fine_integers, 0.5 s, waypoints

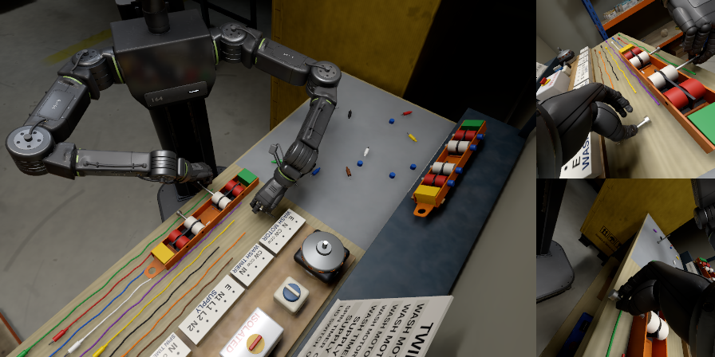R 382 -3 890, 7 4 -100, -43 90 0, 3, tips 11 29 105, 19 44 106, 5 45 106, -9 36 47, -18 35 43. L 518 140 904, -23 -13 -96, -50 86 0, 21, tips 12 -23 105, 20 -56 105, 5 -57 105, -8 -34 55, -18 -33 50. Base. Camera 1046 -38 1748, -57 22 -79, 35 94 1
38228,-256,89034,-6816,29873,340,288,1060,2883,10484,1929,4350,10597,491,4511,10552,-858,3563,4719,-1824,3498,4285,51788,13957,90440,7483,-27768,987,2102,1223,-2261,10451,2044,-5594,10514,518,-5651,10536,-819,-3384,5514,-1789,-3265,5013,0,0,0

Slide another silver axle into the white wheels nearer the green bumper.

38504,-129,89044,-6802,29852,339,0,1276,4389,9990,1766,3592,10332,450,3807,10211,-867,3581,4701,-1777,3449,4327,52250,14128,90232,8189,-30288,18,2090,1227,-2271,10451,2047,-5667,10517,520,-5693,10550,-821,-3384,5522,-1736,-3266,4965,1,2,-1
